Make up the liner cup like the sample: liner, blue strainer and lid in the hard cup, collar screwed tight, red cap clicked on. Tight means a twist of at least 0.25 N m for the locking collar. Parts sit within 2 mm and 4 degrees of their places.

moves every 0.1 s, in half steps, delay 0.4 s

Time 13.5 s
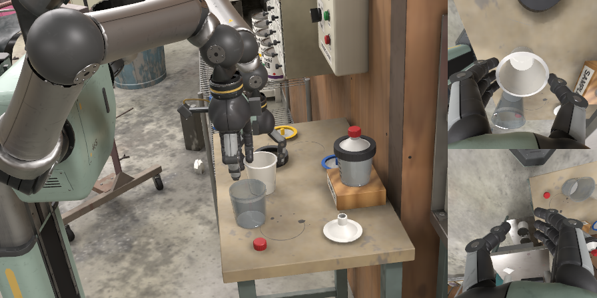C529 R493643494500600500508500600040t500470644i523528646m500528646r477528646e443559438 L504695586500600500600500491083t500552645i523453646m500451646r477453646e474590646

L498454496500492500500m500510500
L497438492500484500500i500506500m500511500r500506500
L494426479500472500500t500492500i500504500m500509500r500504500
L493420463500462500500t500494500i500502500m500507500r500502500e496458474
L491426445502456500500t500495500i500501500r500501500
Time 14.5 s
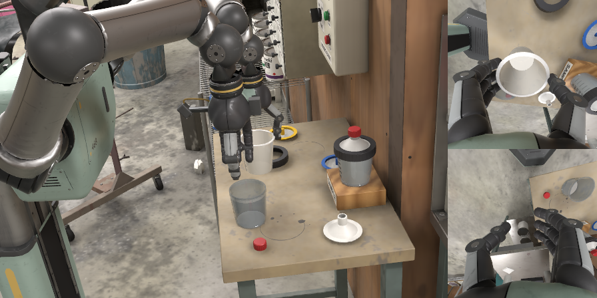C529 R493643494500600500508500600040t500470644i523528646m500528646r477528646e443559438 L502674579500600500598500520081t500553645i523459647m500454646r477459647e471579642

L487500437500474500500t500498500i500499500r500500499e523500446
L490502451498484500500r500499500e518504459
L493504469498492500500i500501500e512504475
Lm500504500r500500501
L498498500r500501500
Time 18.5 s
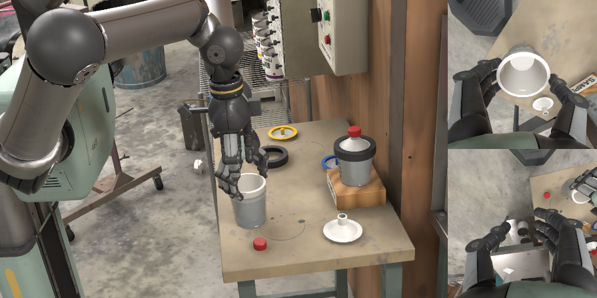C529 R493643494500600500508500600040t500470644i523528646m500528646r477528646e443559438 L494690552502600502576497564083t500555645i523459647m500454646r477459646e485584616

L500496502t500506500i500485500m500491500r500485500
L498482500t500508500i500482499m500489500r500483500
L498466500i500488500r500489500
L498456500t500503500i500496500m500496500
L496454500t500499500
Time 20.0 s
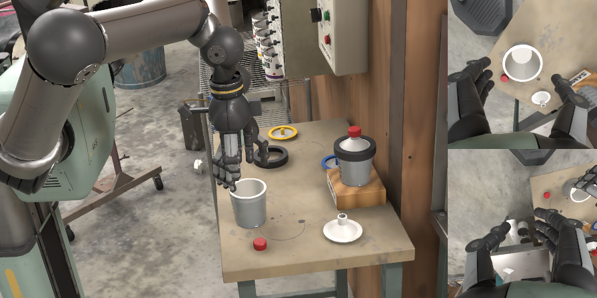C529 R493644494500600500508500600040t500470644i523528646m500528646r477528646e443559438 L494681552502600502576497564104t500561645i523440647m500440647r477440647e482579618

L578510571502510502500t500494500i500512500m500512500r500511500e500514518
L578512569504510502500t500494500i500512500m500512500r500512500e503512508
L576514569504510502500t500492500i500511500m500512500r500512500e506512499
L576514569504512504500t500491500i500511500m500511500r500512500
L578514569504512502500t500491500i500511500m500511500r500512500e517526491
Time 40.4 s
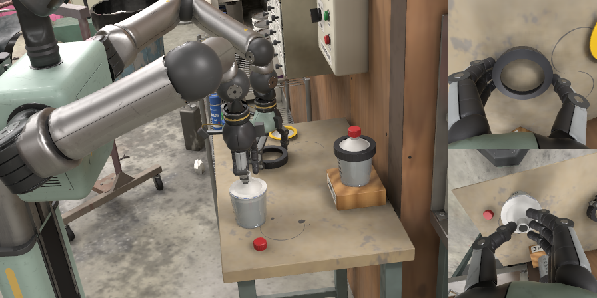C529 R495684551503600506508494599021t500481644i523515645m500520647r477515645e479588478 L511712624500600500576500565097t500558645i523447646m500444646r477447647e460608666

R505450492500516524500t500486500i500513500m500512500r500513500e488476501 L495460490500492500500
R514462481503520532500t500487500i500513500m500512500r500513500e493486493 L493446469500478500500t500471499i500516499m500519500r500517499
R524480472507524539500t500487500i500512500m500512500r500512500e503508486 L491436445500464500500
R529510466510530545500t500487500i500512500m500512500r500512500 L488434425502448500500i500515499m500518500
R529534464514534551500t500487500i500512500m500512500r500512500 L485436414502434500500t500472499i500514500m500517500r500515500
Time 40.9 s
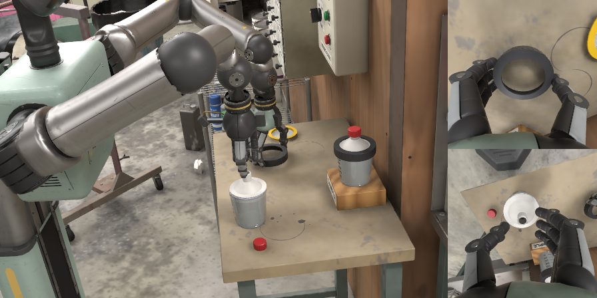C529 R495675551497600505513495599050t500466645i523532647m500534647r477532647e477584478 L511709623500600500575500566094t500558645i523451647m500446647r477450647e460607667

R527546466520534554500t500487500i500512500m500511500r500512500 L484442410500428500500t500473500i500513500m500516500e534454455
R525548470523536554500t500488500i500512500m500511500r500512500 L481446412500424500500t500475500r500514500e535446447
R518550471528536553500t500488500i500511500m500511500r500511500 L479450412500422502500t500476500i500512500m500515500e533444443
R516554471532536551500t500491500 L481454412500422502500r500513500e531450440
R516558471536536549500 L483454412500422500500t500477500e531462440
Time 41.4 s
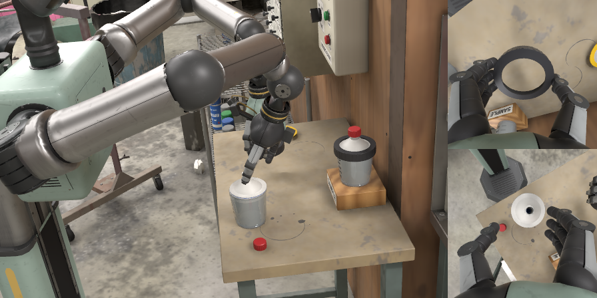C529 R501676544460590521540497591086t500448645i523551647m500552647r477551647e479590474 L508693606501600500539499592094t500558645i523452647m500447647r477451647e464601662

R516562473538536545500 L482456408500422500500e528456434
R512562479537532537500t500499500 L480460404500424500500m500514500e526456430
R506562482532528531500 L480462400500426500500i500511500e531470422
R498548496523518518500 L480470404500438500500e532486428
R492536505513510509500 L483482416498450500500e528492432
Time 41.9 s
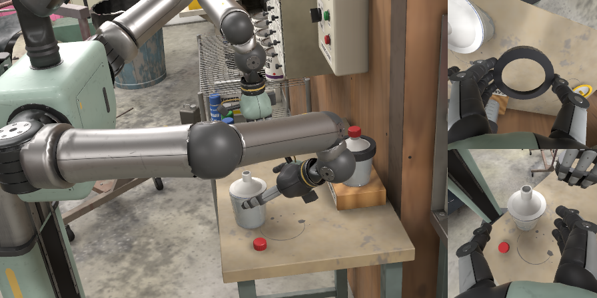C529 R506691537439552560570499572112t500435645i523563647m500564647r477563647e483617464 L503681583500600501469499595094t500558645i523451647m500447647r477451647e472587647

R491518509506506504500 L487498439498464500500
L491510461498478500500
L494510481500490500500
hold
hold
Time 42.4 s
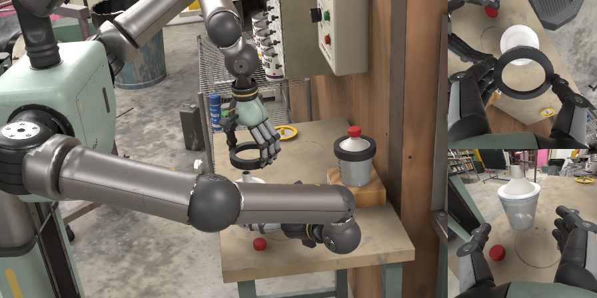C529 R507703536443525579581500558113t500434645i523563647m500564647r477563647e480640460 L499674560500600501424499565094t500558645i523451647m500447647r477451647e479579628

hold
hold
hold
R498498502 L498500502
hold
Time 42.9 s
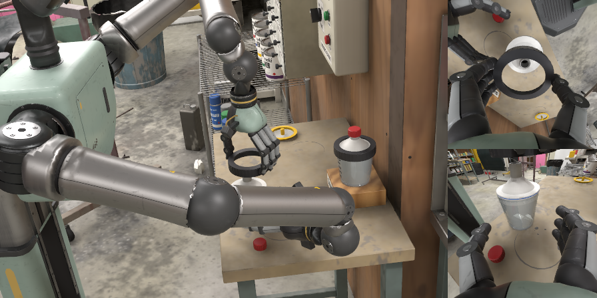C529 R507704536444524579582501557113t500434645i523563647m500564647r477563647e480641459 L498675554499600500418499557094t500558645i523451647m500447647r477451647e481580623

R496498502
R496498502 L498498500
hold
R494500501
R487504511
R478510522
R471514534
R467514539
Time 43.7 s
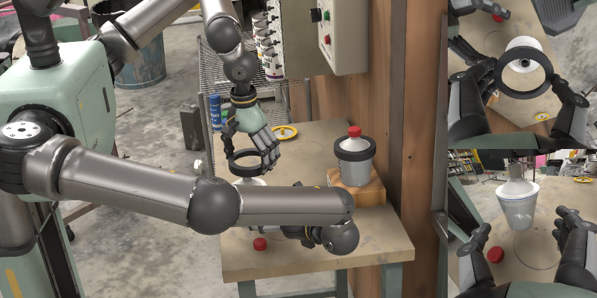C529 R507704537444524579582501557113t500434645i523563647m500564647r477563647e480641460 L498675555499600500418499557094t500558645i523451647m500447647r477451647e481580623

R467512539
R469508535
R475506530
R482504521
R489502511
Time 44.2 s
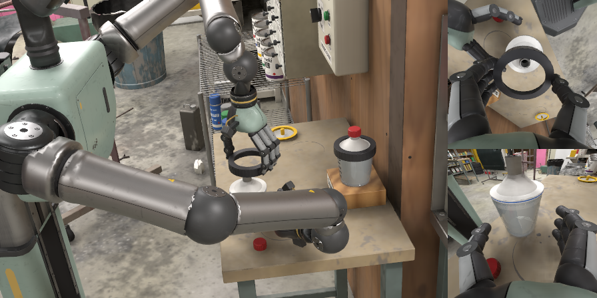C529 R502707543444524579582501558113t500434645i523563647m500564647r477563647e478647459 L498675555499600500418499557094t500558645i523451647m500447647r477451647e481580623

hold
hold
Rt500502500i500499500r500499500
Rt500506500i500496500m500497500r500496500
Rt500509500i500492500m500493500r500492500
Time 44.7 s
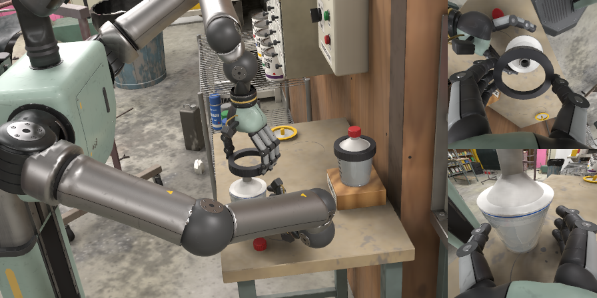C529 R497709550444524579582501558113t500434645i523563647m500564647r477563647e476652459 L498675555500600500418499557094t500558645i523451647m500447647r477451647e481580623

Rt500510500i500490500m500490500r500490500
Rt500508500i500489500m500490500r500489500
Rt500506500i500489500m500490500r500489500
Rt500505500i500489500m500490500r500489500
Rt500497500i500490500m500490500r500490500
Rt500493500i500495500m500490500r500495500
Ri500501500m500496500r500496500
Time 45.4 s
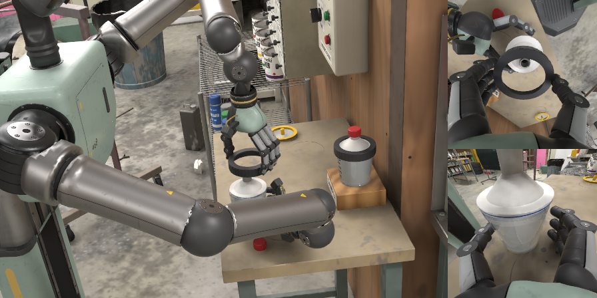C529 R497709550444524579582501557093t500444645i523553647m500555647r477553647e476652459 L498675555499600500418499557094t500558645i523451647m500447647r477451647e481580623

Rt500498500i500500499m500500499r500500499
Rt500516499i500494499m500497499r500495499
Rt500527499i500488499m500491499r500490499
Rt500533497i500485499m500487499r500486499
Rt500528497i500484498m500486498
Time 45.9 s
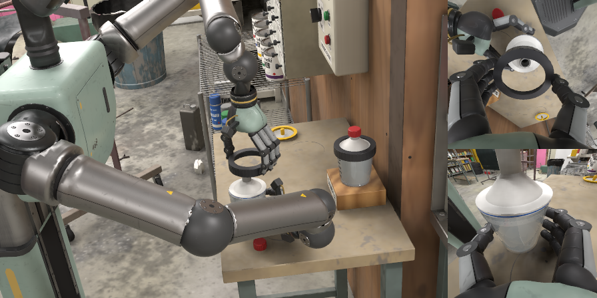C529 R497709550444524579582501557083t500440646i523543647m500541647r477540647e476652459 L498675555499600500418499557094t500558645i523451647m500447647r477451647e481580623

Rt500529497i500481498m500483498r500485498
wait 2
L493510491
L487522485
L485532485
L487536489
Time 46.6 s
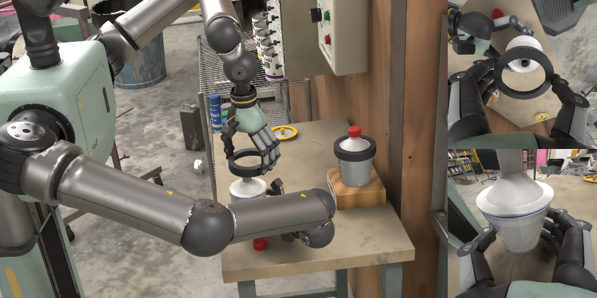C529 R497709550444524579582501557075t500448645i523542646m500541647r477538646e476652459 L498675555499600500418499557094t500558645i523451647m500447647r477451647e481580623

L491534493
L496530498
L498526500
L498522502
L496518500
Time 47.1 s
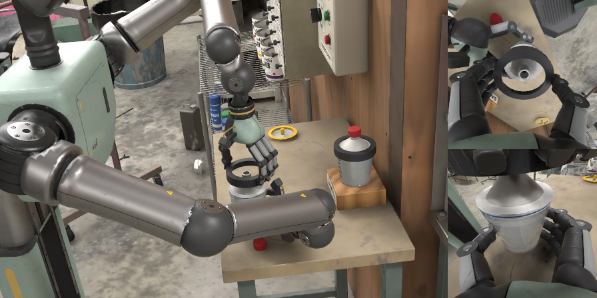C529 R497709550444524579582501557075t500448645i523542647m500541647r477538646e476652459 L495682552499600500418499557094t500558645i523451647m500447647r477451647e484584620

L498516500
L498514500
L498510500
L498508500t500477500m500513500r500511499
L498504500e500498498
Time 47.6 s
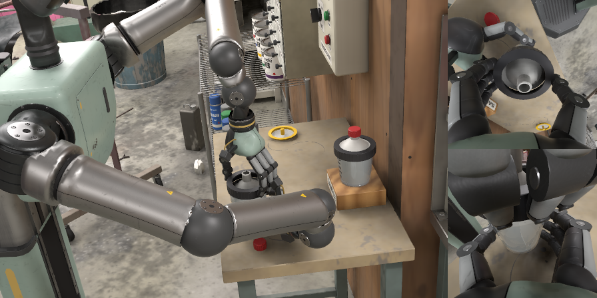C529 R497709550444524579582501557075t500448645i523542647m500540647r477538646e476652459 L495689551499600500418499557094t500558645i523451647m500447647r477451647e486588619

L498504500
Lt500478501i500510500m500512500
Lt500479501i500509500r500510500
Lt500480501i500508500m500511500r500509500
L500502500500504500500t500481501
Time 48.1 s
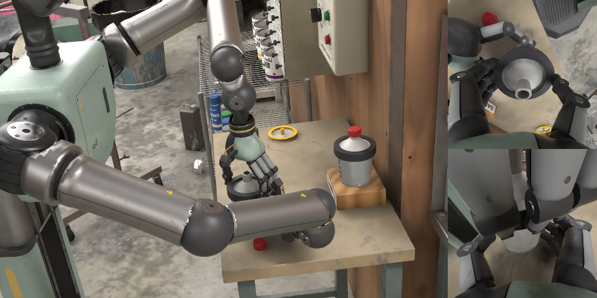C529 R497709550444524579582501557075t500448645i523542646m500541647r477538646e476652459 L495692551500600500418500557094t500559645i523452647m500447647r477451646e487590618

L498502500500526500500m500510501
L498502500500554500500t500482502i500507500
L498502500500578500500r500508501e497488488
L496502500500592500500t500482501r500508500
L496502500500600500500
L498502500500602500500t500480501r500509500e497486488
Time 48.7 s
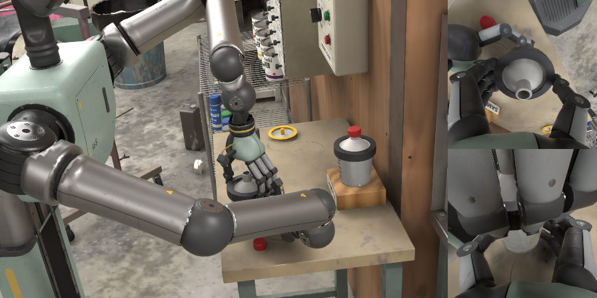C529 R497709550444524579582501557075t500448645i523542646m500541647r477538646e476652459 L495692551500600500423500563094t500559644i523452647m500447646r477451646e487589618

L498502500500602500500
L496502500500602500500
L498502502500602500500i500508500m500511500e495484486
L498502502500602500500t500480501
L498502502500600498500i500509500
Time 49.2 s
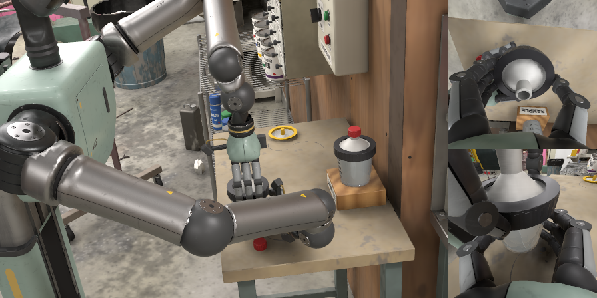C529 R497709550444524579582501557075t500448645i523542646m500541647r477538646e476652459 L494692551500600500505500600095t500559645i523452647m500447647r477451646e485585617

L498502502500600498500r500510500e493484485
L500502502500602500500
L500502502500602500500
L500502502500602500500e493484485
L500502502500602498500
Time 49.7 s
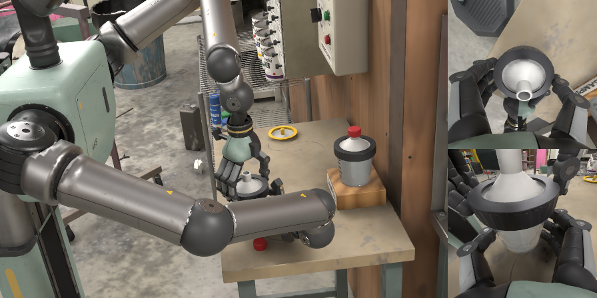C529 R497709550444524579582501557075t500448645i523542647m500541647r477538646e476652459 L494692552500600500583500555095t500559645i523452646m500447646r477451646e484581615

L500502502500602498500
L502502502500602500500e502502498
L502502502500600500500
L502502502498602500500
L502502500498602500500e506510504
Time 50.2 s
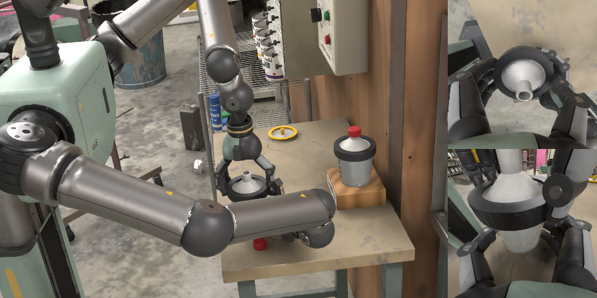C529 R497709550444525579582501557075t500448645i523542647m500541647r477538646e476652459 L494692552500600500594500465094t500559645i523451646m500446646r477451646e481576612

L502502500500602500500
L502502500500600500500
L502502500498602500500e506510503
L502502500498602500500
L502502500498600500500
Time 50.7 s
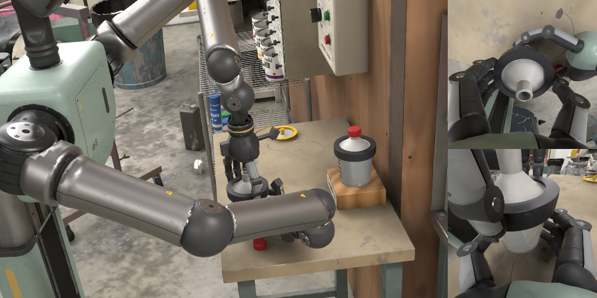C529 R497709550444525579582501557075t500448645i523542647m500541647r477538646e476652459 L494692552500600500527500404094t500559645i523451646m500446646r477451646e481575612

L502502498500600500500e506512501
L502502498500596500500
L502502500498582500500
L500502500498562500500
L500502500500534500500
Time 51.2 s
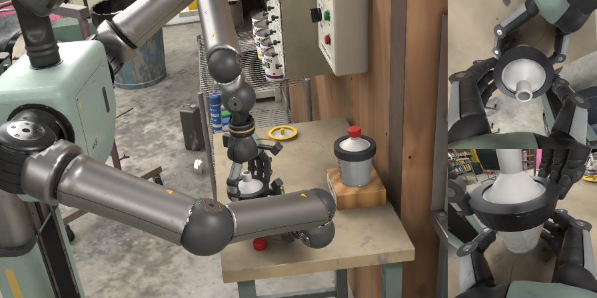C529 R497709550444525579582501557075t500448645i523542647m500541647r477538646e476652459 L495692552500600500439500421094t500559645i523451646m500447646r477451646e481575611

L500502500500512500500
hold
hold
Lt500490501i500504500m500506500r500505500
Lt500499500i500500501m500500501r500500501
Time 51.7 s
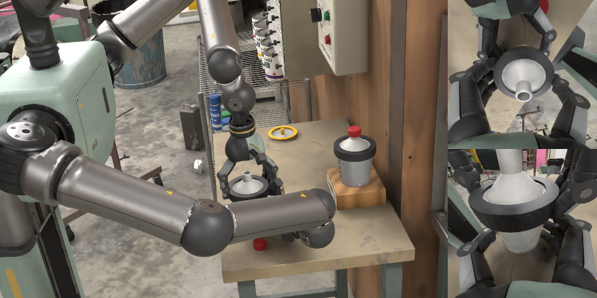C529 R497709550444524579582501557075t500448645i523542647m500541647r477538646e476652459 L495693552500600500406500465094t500559645i523452646m500447646r477451646e481575611

Lt500501500i500499500m500499500r500499500
Li500499500m500499500r500499500
Li500499500m500499500r500499500
Lt500500501i500498500m500498500r500498500
Lt500503500i500495500m500495500r500495500
Lt500505500i500489500m500493500r500490500
Lt500507500i500487500m500491500r500488500
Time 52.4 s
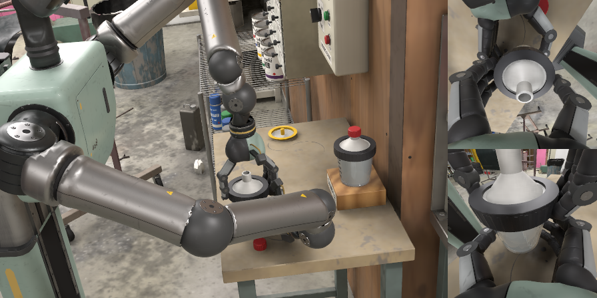C529 R497709550444524579582501557075t500448645i523542647m500541647r477538646e476652459 L495693552500600500406500465098t500562644i523451647m500446646r477450647e481575611

Lm500494500
Lt500501501m500497500
Lt500498501i500496499
hold
Lt500498500i500497499
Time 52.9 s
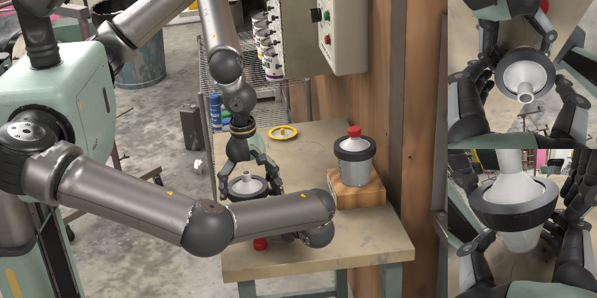C529 R497709550444524579582501557075t500448645i523542647m500540647r477538646e476652459 L495693552500600500406500465113t500568644i523439647m500437647r477438647e481575611

L498498500500488500500i500499500
L498496500500464500500i500501500
L498496502500438500500
L496498504502418500500
L496498502502408500500
L496498500500406500500e507516509
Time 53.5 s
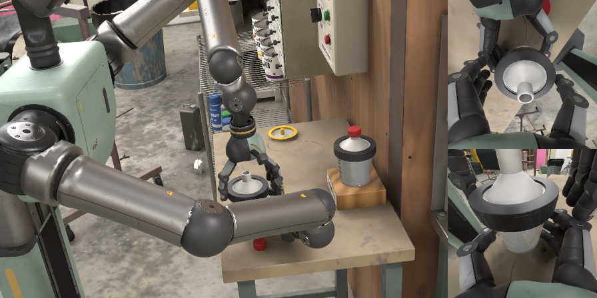C529 R497709550444524579582501557075t500448645i523542647m500540647r477538646e476652459 L495693552500600500409500459113t500566645i523434646m500435647r477436647e481575611

L496498502500404498500
L496500502500404498500
L496500502500414500500
L496500500500428500500
L496498500500452500500
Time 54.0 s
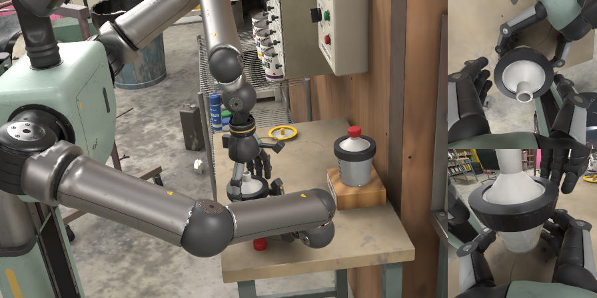C529 R497709550444524579582501557075t500448645i523542647m500540647r477538646e476652459 L495692552500600500465500406113t500566645i523436646m500435647r477436647e483579614

L496498500500478500500
hold
hold
Lt500498500i500503500m500502500r500501500
Lt500495500i500506500m500505500r500505500
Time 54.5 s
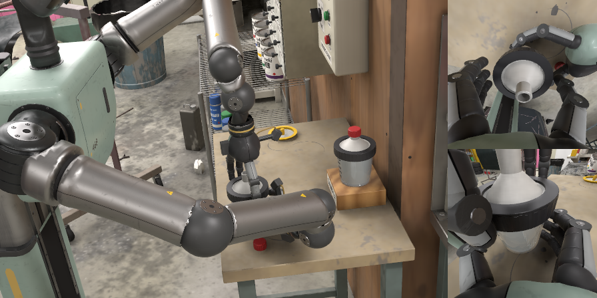C529 R497709550444524579582501557075t500448645i523542647m500540647r477538646e476652459 L495692553500600499527499404113t500566645i523436646m500435647r477436647e484583617

Rt500530497i500481497r500485497 Lt500492500i500509500m500509500r500508500
Lt500490500i500510500m500510500r500510500
Lt500491500i500506500m500511500r500511500
Lt500505500i500506500m500505500r500505500
Lt500504500i500501500m500501500r500499500
Lt500492502i500505501m500505501r500503501
